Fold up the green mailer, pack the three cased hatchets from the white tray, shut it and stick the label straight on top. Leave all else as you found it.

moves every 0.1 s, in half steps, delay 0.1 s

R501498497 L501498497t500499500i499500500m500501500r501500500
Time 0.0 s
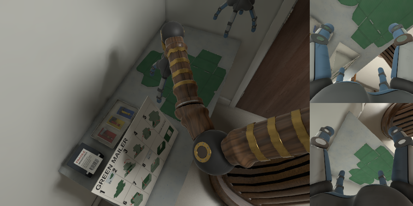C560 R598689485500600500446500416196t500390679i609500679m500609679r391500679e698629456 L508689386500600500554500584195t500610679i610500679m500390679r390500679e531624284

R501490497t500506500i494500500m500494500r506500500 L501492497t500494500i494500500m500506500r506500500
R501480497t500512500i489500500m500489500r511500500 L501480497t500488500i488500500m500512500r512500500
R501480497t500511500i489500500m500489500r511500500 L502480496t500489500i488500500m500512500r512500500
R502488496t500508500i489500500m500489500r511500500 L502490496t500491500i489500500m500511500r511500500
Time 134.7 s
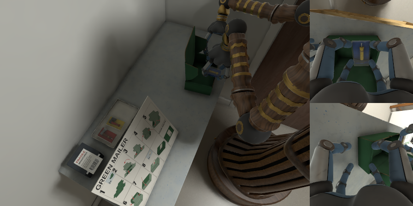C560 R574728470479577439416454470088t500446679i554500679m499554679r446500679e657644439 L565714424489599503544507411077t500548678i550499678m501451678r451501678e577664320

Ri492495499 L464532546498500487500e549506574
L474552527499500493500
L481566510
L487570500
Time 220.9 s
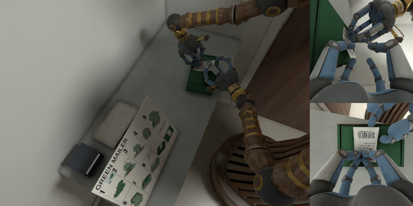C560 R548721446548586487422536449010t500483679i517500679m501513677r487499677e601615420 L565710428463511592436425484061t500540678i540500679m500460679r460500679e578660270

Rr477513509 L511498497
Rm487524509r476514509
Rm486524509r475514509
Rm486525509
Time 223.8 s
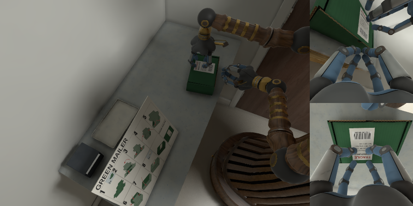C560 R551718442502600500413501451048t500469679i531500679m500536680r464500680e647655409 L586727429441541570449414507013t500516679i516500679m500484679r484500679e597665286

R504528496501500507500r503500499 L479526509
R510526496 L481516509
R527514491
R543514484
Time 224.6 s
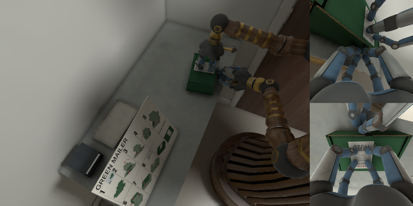C560 R561722439496600501413497451040t500471678i529501678m499531678r469500678e660661401 L582733432441542568449414509014t500516679i517500679m500483679r483500679e599666290

R527468494t500496502i503499502m502501501 L518484478
R511438512496500501500 L525472462t500505500i505500500m500496500r495500500
R507430540490500507500t500501500i501500500r500501500 L520460451t500510500i510500500m500490500r490500500e468494461
R513436565486502511500i499500499m499499499 L510452444t500515500i515500500m500485500r485500500
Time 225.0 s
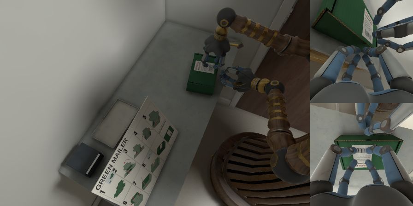C560 R566713440495600499413495451045t500467680i532500680m501532679r468499679e663662399 L585728426441542568449414509018t500519679i519500679m500482679r481500679e597665285

R515444580481502512500 L501446443t500513500i514500500m500485500r486500500
R519448587480502514500m499499500 L497444442
R519448590480502516500 L497442442
R517456573483500514500 L497442442e464484451
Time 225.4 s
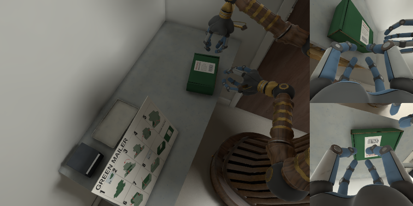C560 R569700460483597483414477454043t500469679i531500679m500531679r468500679e661659410 L585715412441543568449415509049t500534679i534500679m500466679r466500679e587662270

R510476537491500508500 L499442441e463482452
L498450449e473484460
R500498497 L498472472
hold
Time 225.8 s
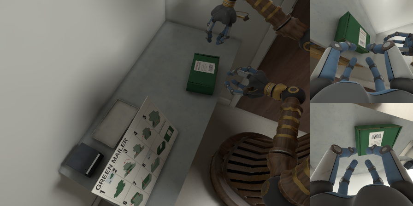C560 R570697465479596479415472455043t500469679i531500679m500531679r468500679e660658413 L585705402441543569449415509050t500534679i534500679m500465679r466500679e582659262

L500500500
hold
hold
hold
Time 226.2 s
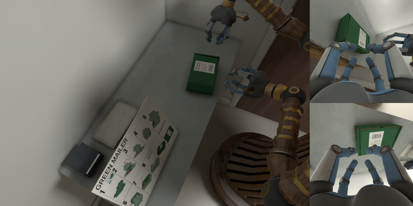C560 R570697465480596479415472455043t500469679i531500679m500531679r468500679e660658413 L585705402441542568449414509050t500534679i534500679m500465679r466500679e581659262

hold
L502498496
hold
L501500499
hold
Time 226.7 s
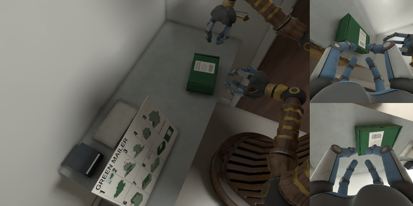C560 R570697465480596479415472455043t500469679i531500679m500531679r468500679e660658413 L585705402441542568449414509050t500534679i534500679m500465679r466500679e581659262

hold
hold
hold
hold
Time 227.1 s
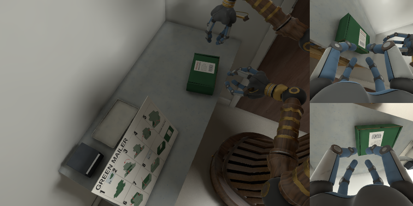C560 R570697465480596479415472455043t500469679i531500679m500531679r468500679e660658413 L585705402441542568449414509050t500534679i534500679m500465679r466500679e581659262

hold
hold
hold
hold
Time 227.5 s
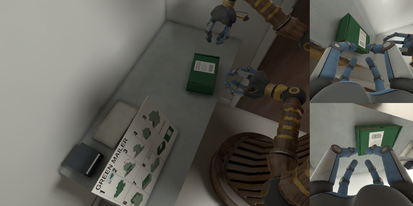C560 R570697465480596479415472455043t500469679i531500679m500531679r468500679e660658413 L585705402441542568449414509050t500534679i534500679m500465679r466500679e581659262

done
